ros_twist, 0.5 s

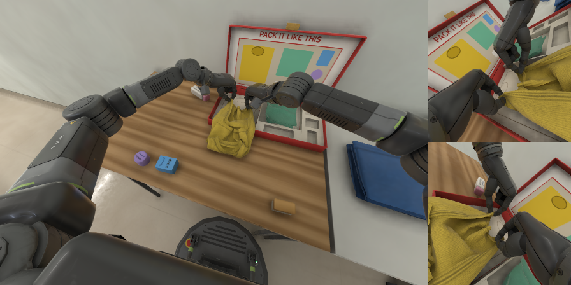R 616 2 39, 17 14 -98, 75 62 22, 0, tips 10 45 121, 17 51 123, 7 45 63, -10 43 56, -22 42 51. L 654 87 39, 17 -24 -96, -53 79 -30, 0, tips 16 -41 123, 16 -56 125, 7 -45 63, -10 -43 56, -22 -42 51. Base. Camera 149 19 454, 53 16 -83, 24 -97 -4

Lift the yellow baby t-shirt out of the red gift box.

right_twist: {linear: {x: 0.037, y: 0.007, z: 0.001}, angular: {x: 0.07, y: -0.08, z: 0.18}}
right_gripper: {position: 0.000}
right_thumb: {thumb_x: 0.000, thumb_y: 0.000, thumb_z: 0.000}
right_index: {index_x: -0.001, index_y: -0.002, index_z: 0.000}
right_middle: {middle_x: 0.000, middle_y: 0.000, middle_z: 0.000}
right_ring: {ring_x: 0.000, ring_y: 0.000, ring_z: 0.000}
right_little: {little_x: 0.000, little_y: 0.000, little_z: 0.000}
left_twist: {linear: {x: 0.030, y: -0.006, z: 0.002}, angular: {x: -0.02, y: -0.02, z: 0.00}}
left_gripper: {position: 0.000}
left_thumb: {thumb_x: 0.000, thumb_y: 0.000, thumb_z: 0.000}
left_index: {index_x: 0.000, index_y: 0.000, index_z: 0.000}
left_middle: {middle_x: 0.000, middle_y: 0.000, middle_z: 0.000}
left_ring: {ring_x: 0.000, ring_y: 0.000, ring_z: 0.000}
left_little: {little_x: 0.000, little_y: 0.000, little_z: 0.000}
cmd_vel: {linear: {x: 0.000, y: 0.000}, angular: {z: 0.000}}
